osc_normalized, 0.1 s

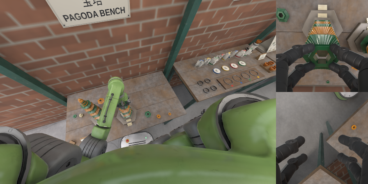R 167 -504 318, 0 0 -100, 58 81 0, 57, tips 18 -37 146, 18 36 147, -18 36 146, -18 -36 147. L 373 63 298, 0 0 -100, -16 99 0, 25, tips 19 20 146, 18 -20 145, -18 -20 145, -18 21 145. Base. Camera 96 -11 951, 48 -7 -87, -15 -99 0

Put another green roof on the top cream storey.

[0.000, 0.000, 0.000, 0.000, 0.000, 0.000, 0.09, 0.000, 0.000, 0.000, 0.000, 0.000, 0.000, 0.000, 0.000, 0.000, 0.000, 0.000, 0.000, 0.002, 0.001, -0.032, 0.000, 0.000, 0.000, 0.84, 0.000, 0.000, 0.000, 0.000, 0.000, 0.000, 0.000, 0.000, 0.000, 0.000, 0.000, 0.000, 0.000, 0.000, 0.000]
